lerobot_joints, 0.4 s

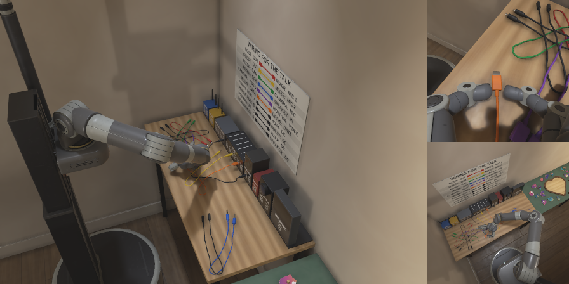R joints 50 88 48 98 -39 49 -43, 490 110 17, -22 70 -68, 90 41 13, 17, tips 0 -21 158, 30 125 156, 0 19 160, -30 125 157. Torso joints 917. Base. Camera 155 -1349 1382, 26 72 -64, 94 -35 -1
{"j1.pos": 50.0, "j2.pos": 88.0, "j3.pos": 47.9, "j4.pos": 98.1, "j5.pos": -39.0, "j6.pos": 49.2, "j7.pos": -42.6, "grip.pos": 11, "thumb_x.pos": 0.0, "thumb_y.pos": -20.9, "thumb_z.pos": 158.0, "index_x.pos": 30.3, "index_y.pos": 124.6, "index_z.pos": 156.4, "middle_x.pos": 0.0, "middle_y.pos": 18.9, "middle_z.pos": 160.0, "ring_x.pos": -30.3, "ring_y.pos": 124.8, "ring_z.pos": 156.8, "t1.pos": 916.6, "forward.pos": 0.0, "left.pos": 0.0, "turn_left.pos": 0.0}

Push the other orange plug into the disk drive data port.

{"j1.pos": 49.6, "j2.pos": 88.7, "j3.pos": 47.4, "j4.pos": 97.4, "j5.pos": -39.2, "j6.pos": 48.7, "j7.pos": -42.7, "grip.pos": 11, "thumb_x.pos": 0.0, "thumb_y.pos": -21.2, "thumb_z.pos": 158.1, "index_x.pos": 30.3, "index_y.pos": 124.6, "index_z.pos": 156.4, "middle_x.pos": 0.0, "middle_y.pos": 19.0, "middle_z.pos": 159.8, "ring_x.pos": -30.3, "ring_y.pos": 124.3, "ring_z.pos": 156.4, "t1.pos": 916.6, "forward.pos": 0.0, "left.pos": 0.0, "turn_left.pos": 0.0}
